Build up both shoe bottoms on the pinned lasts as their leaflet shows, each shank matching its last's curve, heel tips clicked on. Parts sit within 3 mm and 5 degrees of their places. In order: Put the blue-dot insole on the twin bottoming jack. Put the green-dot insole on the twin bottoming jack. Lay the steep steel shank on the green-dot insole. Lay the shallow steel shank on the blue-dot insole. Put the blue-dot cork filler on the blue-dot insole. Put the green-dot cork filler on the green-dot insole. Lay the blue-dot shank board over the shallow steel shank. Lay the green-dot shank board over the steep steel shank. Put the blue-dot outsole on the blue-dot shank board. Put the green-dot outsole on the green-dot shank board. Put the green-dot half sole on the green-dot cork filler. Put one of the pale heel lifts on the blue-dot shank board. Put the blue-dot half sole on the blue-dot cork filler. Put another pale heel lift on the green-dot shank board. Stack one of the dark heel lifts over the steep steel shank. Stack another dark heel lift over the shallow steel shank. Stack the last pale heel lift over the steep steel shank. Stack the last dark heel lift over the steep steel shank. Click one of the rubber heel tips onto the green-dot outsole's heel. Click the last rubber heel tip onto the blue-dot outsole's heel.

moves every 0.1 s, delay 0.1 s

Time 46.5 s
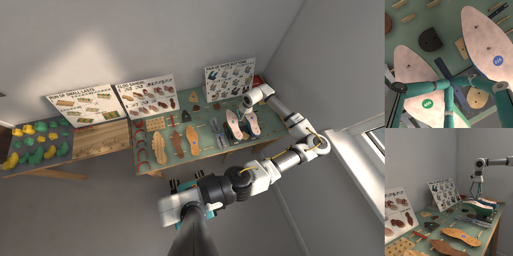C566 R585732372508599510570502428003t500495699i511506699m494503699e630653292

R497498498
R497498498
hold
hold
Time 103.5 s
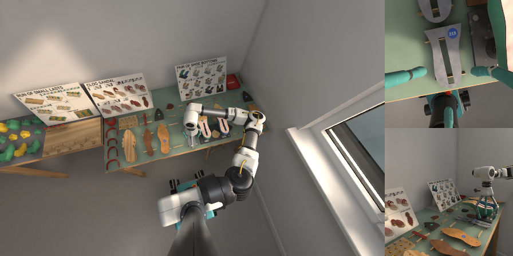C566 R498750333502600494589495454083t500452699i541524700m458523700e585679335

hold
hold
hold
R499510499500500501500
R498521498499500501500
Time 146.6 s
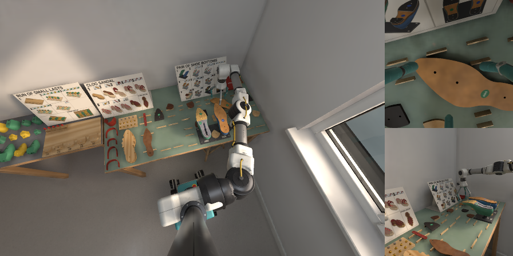C566 R555755427505599490587490451114t500437700i555531700m445532700e561668345

R501515495
R500509496
hold
hold
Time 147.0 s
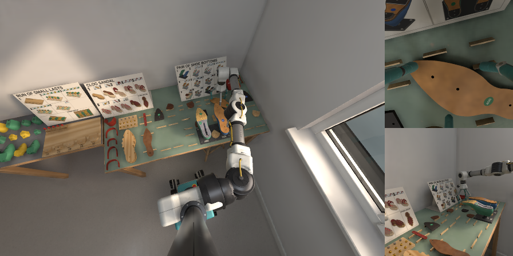C566 R556760427505599489587490452114t500437700i555531700m445532700e556669346

Rt500502500i498499500m501499500
R499498495t500508500i493496500m506496500
Rt500511500i490494500m509495500
Rt500511500i490495500m509495500
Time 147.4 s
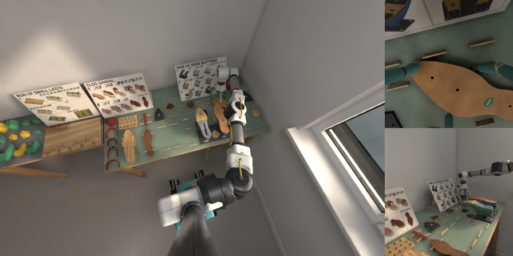C566 R556760427505599489587490452099t500445700i548528700m451528700e557669346

Rt500505500i496498500m504498500
Rt500501500m502499500
Rt500501500i495498500m504498500
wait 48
R499497496
R499496496
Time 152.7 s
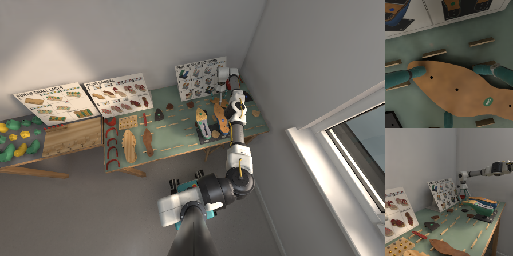C566 R556760427505599489587490452092t500451700i546526700m452527700e556669346

R499494496
R499492495
R499486495
R500478495
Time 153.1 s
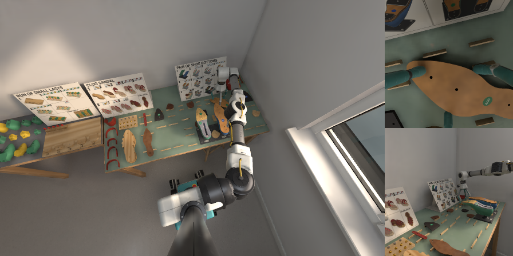C566 R555759427505599489587490452092t500451700i545525700m452526700e558669346

R500463496
R499449495
R495439492
R490437486500502500500
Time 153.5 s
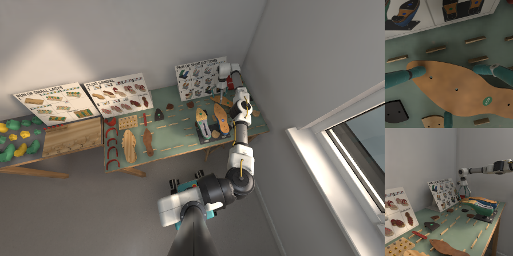C566 R555746427505599489587490452092t500451700i545525700m452526700e567664345

R479446474501509499500
R469459462502518499500
R461473452502526499500
R458483448502530499500
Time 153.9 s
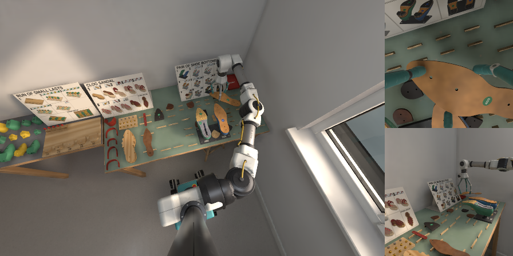C566 R548728418505600491580491441092t500451700i545525700m452526700e581662341

R455488447503533500500
R454490446503535500500
R454489446502535500500
R455490447501533500500
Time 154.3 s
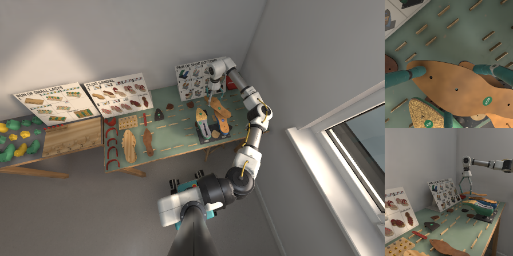C566 R532724400503600495551494414092t500451700i545525700m452526700e588665337

R457490451501529501500
R462493456501525501500e501502499
R472500467500516501500e500500500
R482507479e500501500
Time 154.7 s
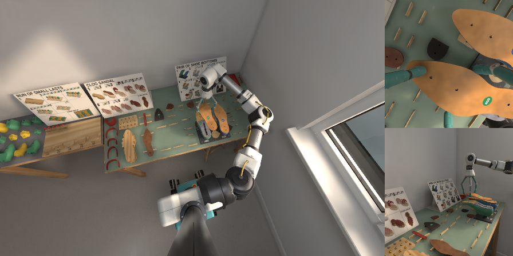C566 R518722384501600497519497402092t500451700i545525700m452526700e588666336

R490509489
hold
hold
hold
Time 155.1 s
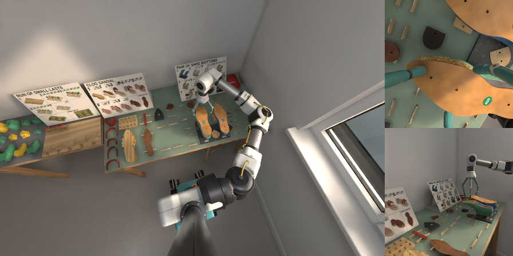C566 R515724380501600496515496401092t500451700i545525700m452526700e588667336

R500501499499501500500
R501505499498501499500
R501508498
R500510498
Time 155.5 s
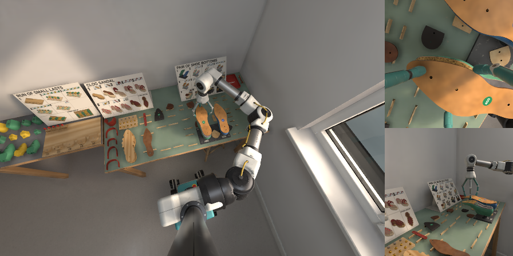C566 R515726380501600494514494401092t500451700i545525700m452526700e588668336

R499512499
R500515499
R500517499
R499516498
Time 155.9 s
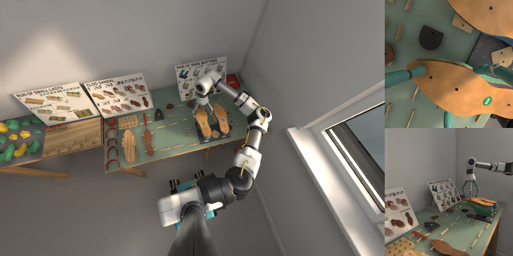C566 R515731380501600494514494401092t500451700i545525700m452526700e588670336

R499510498
hold
hold
hold
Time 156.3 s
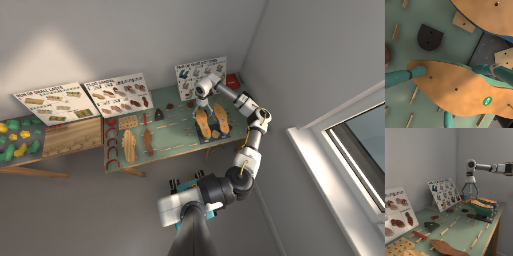C566 R515734380501600494514494401092t500451700i545525700m452526700e588671336

hold
Rt500497500i499500500m502500500
Rt500492500i504503500m498503500
Rt500489500i507505500m495504500
Rt500492500i507505500
Ri504503500
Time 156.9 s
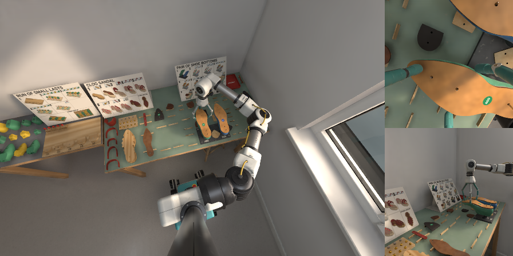C566 R515734380501600494514494401106t500441700i551529700m448530700e588671336

R499497499t500503500i497499500m502499500
R499484499t500504500m503498500
R499470499t500504500
R496463499t500504500i497498500m503498500
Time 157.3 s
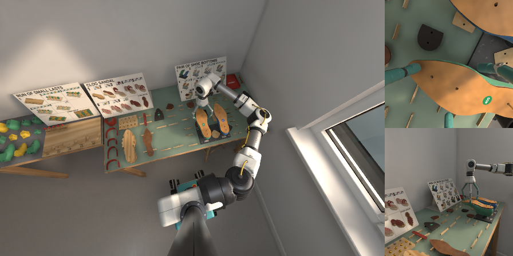C566 R515732380501600494514494401103t500442700i550529700m450529700e588669336

R490466500t500501500i499499500m501500500
R476481503502500500500t500503500i495497500m504498500
R462496506505499501500t500501500i499499500m501500500
R449510507507498502500t500503500i497498500m503498500
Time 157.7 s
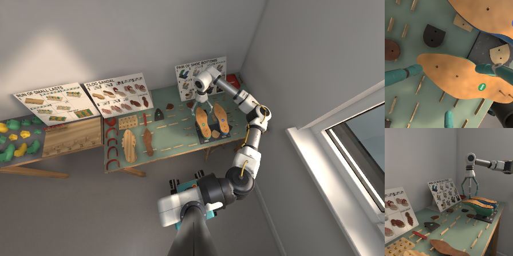C566 R510722381501600495514495401095t500446700i546527700m453527700e582667339

R443514508509498502500t500500499i501501500m500500499
R439516509511498503500t500499500
R438516509512498503500t500499500
R438517508513497503500
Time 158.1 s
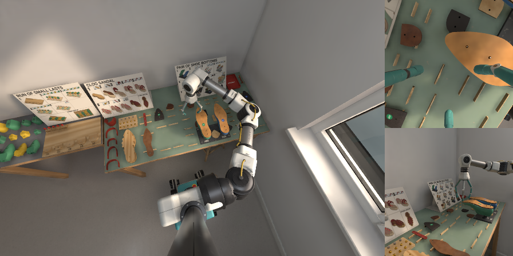C566 R491727386498600506517506402095t500446699i547527700m453527699e569669344

R439517508513497503500
R439517508514497503500
R439517508514497503500
R438517509514497503500
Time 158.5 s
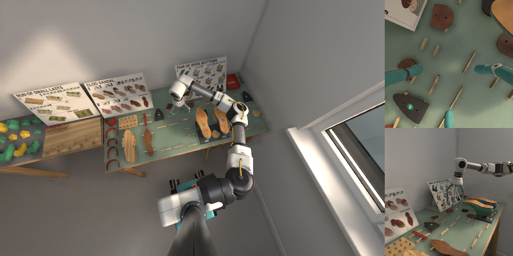C566 R469734390495598521520521404096t500446699i547527700m453527699e554672346

R438517509513497503500
R438517509512498503500
R439517509511498503500
R440516508510498502500
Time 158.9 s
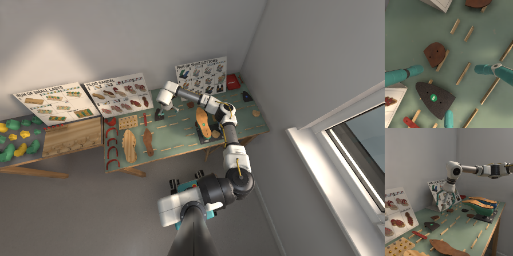C566 R448740395492593535522536409096t500446699i547527700m453527699e537675346

R444516508509498502500
R457517506507499502500
R472517504
R487512502
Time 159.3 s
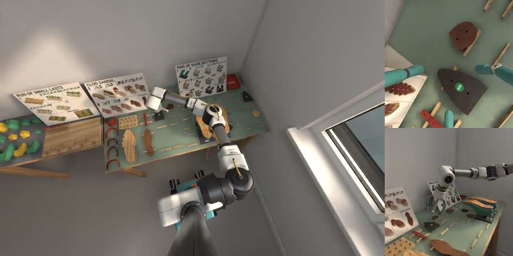C566 R430746399489590543523544413096t500446699i547527700m453527699e524677343

hold
R499501499501499500500
R500499498
hold
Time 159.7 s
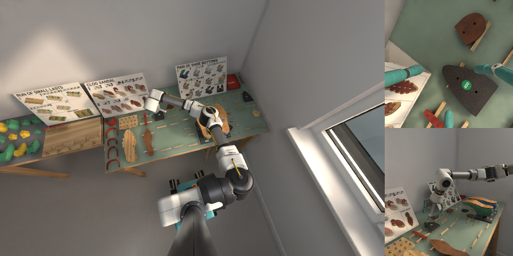C566 R428748399488589544523546414096t500446699i547527700m453527699e522678343

R500501499
R500511498500501500500
R501521498499501500500
R500526497
